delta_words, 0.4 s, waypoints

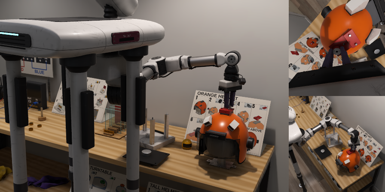R 413 459 1587, 0 100 0, -82 0 -57, 24. Base. Camera 752, 1 26 97, 100 -2 0

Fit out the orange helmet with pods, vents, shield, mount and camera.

R down 2 cw 49 close 24 B500500500
